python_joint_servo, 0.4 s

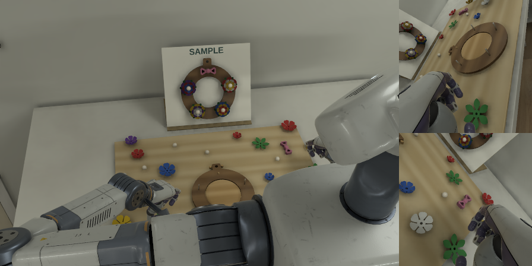R joints 63 62 -92 118 -145 49 -125, 489 -207 50, 0 0 -100, 94 35 0, 29, tips 16 17 107, 16 77 108, 6 44 75, -10 40 66, -21 39 59. L joints 26 83 -59 124 68 -30 -5, 384 284 44, 0 0 -100, -68 73 0, 29, tips 16 -17 107, 16 -77 107, 6 -44 74, -10 -40 66, -21 -39 60. Torso joints 770. Base. Camera -257 317 1006, 69 -13 -71, -16 -99 3
right.servo_j([1.102, 1.075, -1.599, 2.067, -2.525, 0.849, -2.183])
right.gripper.move(0.029)
right.move_thumb(0.016, 0.017, 0.107)
right.move_index(0.016, 0.077, 0.108)
right.move_middle(0.006, 0.044, 0.075)
right.move_ring(-0.010, 0.040, 0.066)
right.move_little(-0.021, 0.039, 0.059)
left.servo_j([0.448, 1.454, -1.038, 2.167, 1.190, -0.516, -0.095])
left.gripper.move(0.029)
left.move_thumb(0.016, -0.017, 0.107)
left.move_index(0.016, -0.077, 0.107)
left.move_middle(0.006, -0.044, 0.074)
left.move_ring(-0.010, -0.040, 0.066)
left.move_little(-0.021, -0.039, 0.060)
torso.move(0.770)
base.move(0.000, 0.000, 0.000)

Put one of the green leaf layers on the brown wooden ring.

right.servo_j([1.102, 1.076, -1.599, 2.067, -2.526, 0.849, -2.183])
right.move_thumb(0.016, 0.016, 0.107)
left.servo_j([0.407, 1.397, -1.065, 2.101, 1.129, -0.473, -0.099])
left.gripper.move(0.028)
left.move_middle(0.006, -0.044, 0.075)
left.move_ring(-0.010, -0.040, 0.065)
